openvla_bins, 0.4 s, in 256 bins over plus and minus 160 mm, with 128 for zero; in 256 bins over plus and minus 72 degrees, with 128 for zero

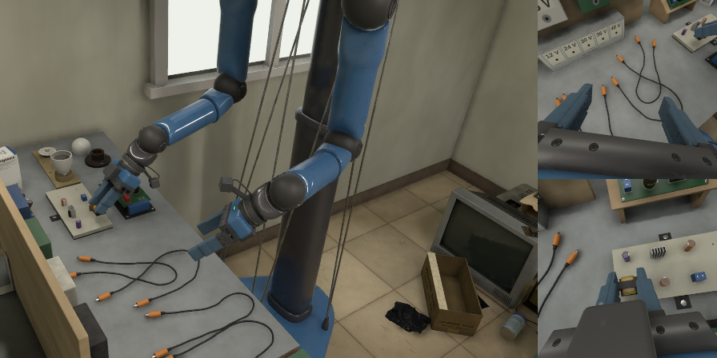R -445 69 1352, -64 77 -1, -60 -49 63, 27. L -148 132 1122, -83 48 27, 6 -42 91, 94. Base. Camera 901, 11 -84 -54

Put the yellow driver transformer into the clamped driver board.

129 125 129 128 131 130 62 128 128 128 128 128 128 255 128 128 128
